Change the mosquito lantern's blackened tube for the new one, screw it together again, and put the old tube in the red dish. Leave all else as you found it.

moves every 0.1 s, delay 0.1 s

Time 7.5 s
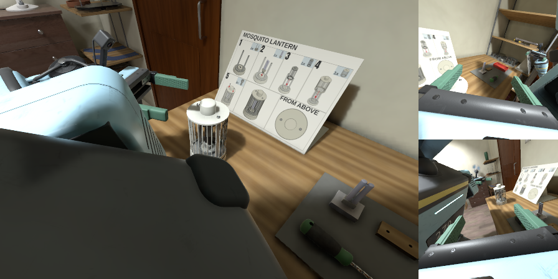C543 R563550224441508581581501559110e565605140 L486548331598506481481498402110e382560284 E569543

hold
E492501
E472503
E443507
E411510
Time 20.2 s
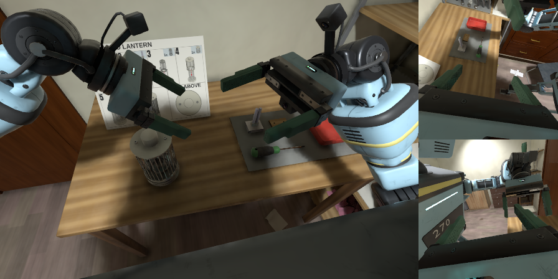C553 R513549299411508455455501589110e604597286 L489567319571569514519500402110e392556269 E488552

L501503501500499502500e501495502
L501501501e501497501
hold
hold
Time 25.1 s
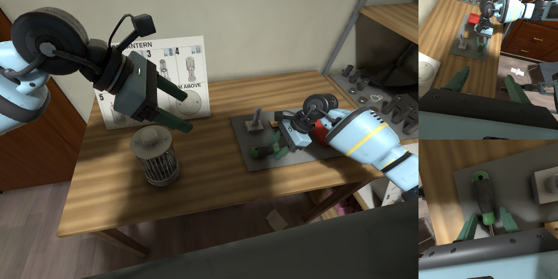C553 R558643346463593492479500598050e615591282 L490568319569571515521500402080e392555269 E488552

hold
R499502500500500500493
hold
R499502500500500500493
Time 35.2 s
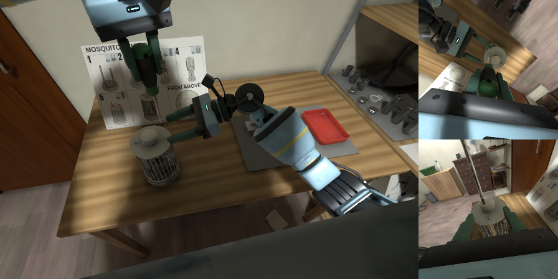C553 R472596329407531480479500598065e575605289 L472554329500600500414500448033e416518279 E488552

R477506493 L500506500500515500500e500501501
R479506494499500500495 L500506500500516500500
R481506495 L500507500499517500500
R484506496 L501507501499517500500
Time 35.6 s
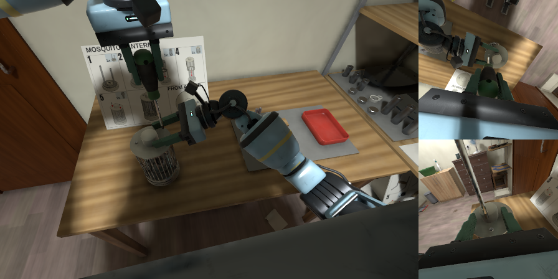C553 R463599326407531479479500598055e568606289 L471558329500600499404500471033e415519280 E488552

R489504498 L501507501500517500500
R493502499 L500507500500517500500
R496501499 L500507500500517500500
L500507500499516500500
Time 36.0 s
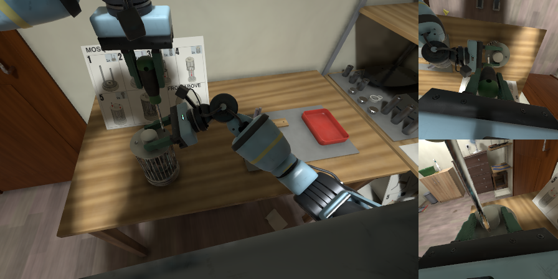C553 R459600325407531480479500598055e566606288 L472561329500600499400500497033e415522280 E488552

L500507500499516500500
L501506500500515500500
L500504500500511500500
L500503500500507500500
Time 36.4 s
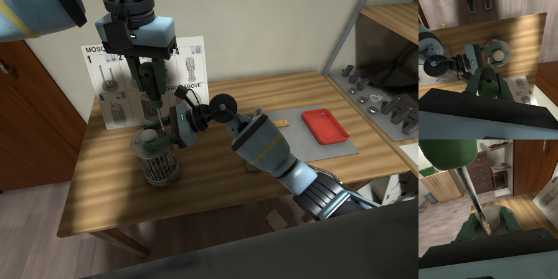C553 R459600325407531480479500598055e566606288 L472563329500600498402500519033e415524281 E488552

hold
L500500500
R500500500500500500460
R500500500500500500460
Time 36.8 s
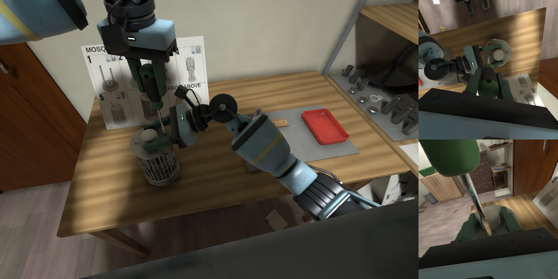C553 R459600325407531480479500598053e566606288 L472564330500600498402500521033e415525281 E488552

R500500500500500500460
R500500500500500500460
hold
hold
L500503499500501500500
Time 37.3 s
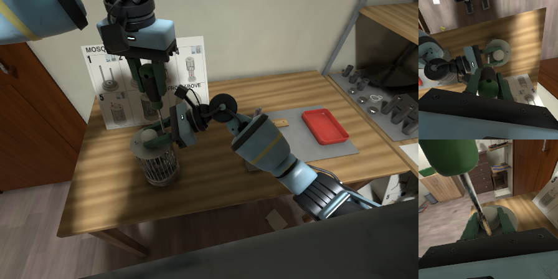C553 R459600325407531480479501598040e566606288 L472564330500600498402500521033e415524281 E488552

L499506498
L499507499
L500505500
L500504500
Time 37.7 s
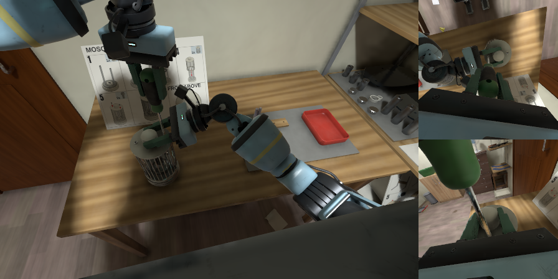C553 R459600325407531480479501598040e566606288 L472566329500600498402500522033e414526281 E488552

L500506499500496500500
L500506500500477500500
L499506500500456500500e497497498
L499506500500447500500e498494498
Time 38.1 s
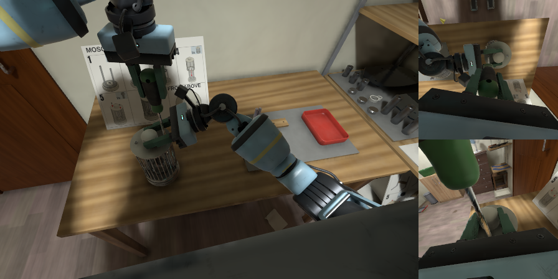C553 R459600325407531480479501598040e566606289 L471566329500600499401500487033e414524281 E488552

L499505499500446500500
L499505499500445500500
L499505499500445500500
L499505498500445499500
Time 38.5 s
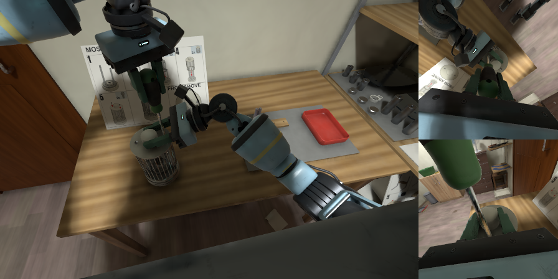C553 R459600325407531480479500598040e566606289 L471566329501600500443500418033e413522280 E488552

L499505498500445499500
L500505498499445500500e500492498
L501505499499445500500
L501505498500446500500
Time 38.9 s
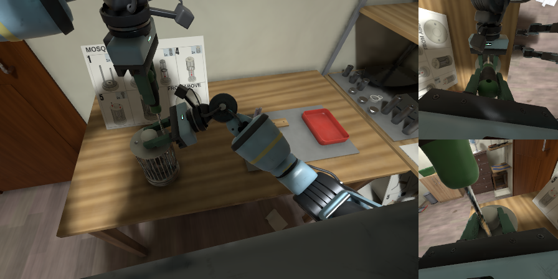C553 R459600325407531480479500598040e566606289 L471566328501600501523500403033e412519278 E488552

L501505498500446500500
L500505499500445499500
L501506499500445499500e502492498
L501506499500445499500
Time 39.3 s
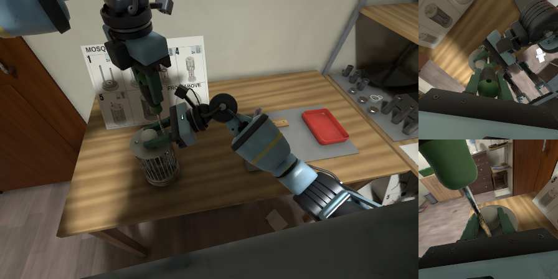C553 R459600325407531480479500598040e566606289 L471566328501600502587501451033e412515277 E488552

L502506499500445500500
L501506500499445500500
L501506500500446499500
L501506500500445500500e506490498
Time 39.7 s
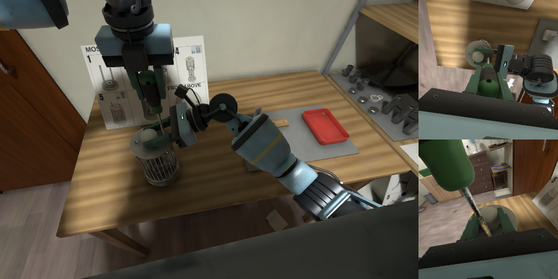C553 R459600325407531480479500598040e566606288 L472565328499600502595500532033e414511276 E488552

L501506500500445500500
L501506501500445500500
L500506501500445500500
L500506501500445500500
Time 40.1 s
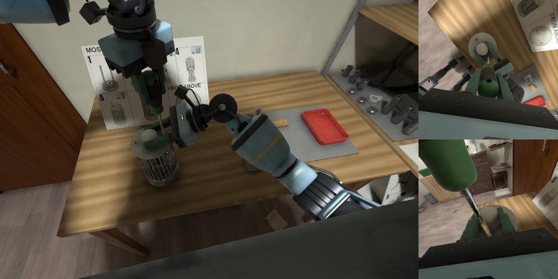C553 R459600325407531480479500598040e566606289 L472566328499600501540499592033e417507275 E488552

L500506501500449500500
L500506500500469500500e506494499
L500506500499489500500
hold
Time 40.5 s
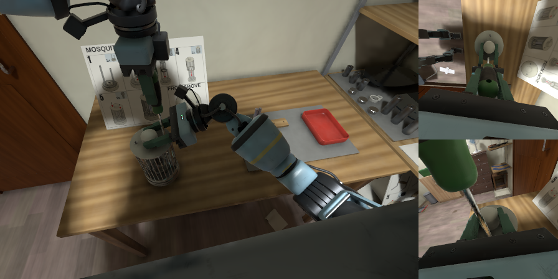C553 R459600325407531480479500598040e566606289 L472565329499600500492500600033e419503274 E488552

hold
L500499499500507500500
L500493499500517500500
L500492500499532500500
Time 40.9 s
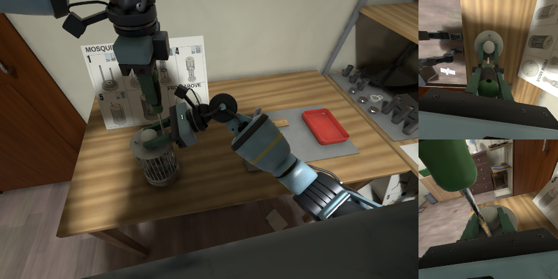C553 R459600325407531480479501598040e566606288 L472564328499600501504500600033e418503274 E488552

L501496499499546500500
L500500499500553500500
L500500499500554500500
L500500499500554500500
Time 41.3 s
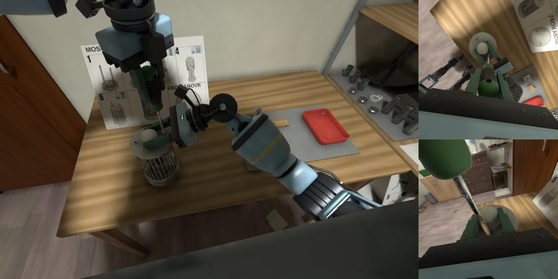C553 R459600325407531480479501598040e566606288 L472563328499600501572500569033e416508275 E488552

L500500499500554500500e495508502
L499500499500554500500
L499500499499554500500
L499501500499555500500
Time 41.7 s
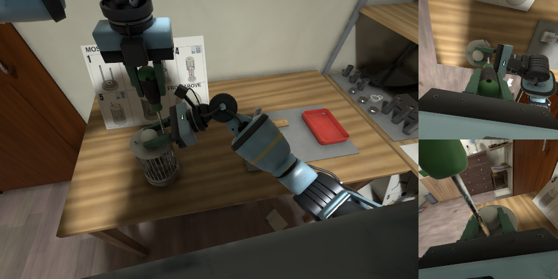C553 R459600325407531480479501598040e566606288 L472563328500600501600500493033e414512276 E488552

L499501500500554500500
L499500500500554500500e499507503
L499500501500554500500
L500500501500555500500
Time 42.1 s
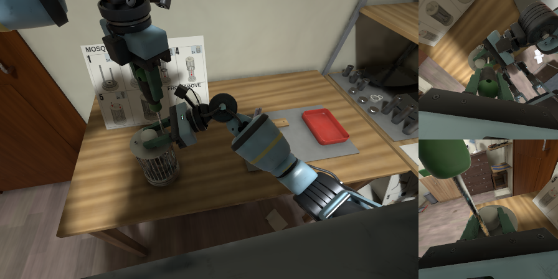C553 R459600325407531480479500598040e566606288 L471564328501600501562500422033e412516277 E488552

L499500501499555500500
L499500501499554500500
L500501501500554500500e501504502
L500500501500554500500
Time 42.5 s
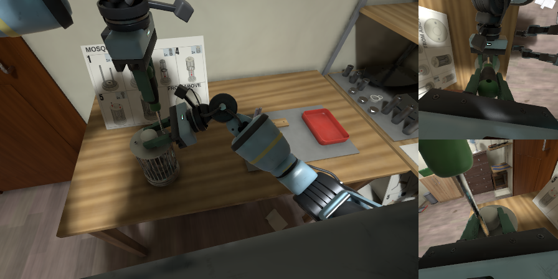C553 R459600325407531480479501598040e566606288 L471564328502600500483500401033e412520279 E488552

L501499501500554501500
L501500501500554501500
L501500500499555500500
L501500500499554500500
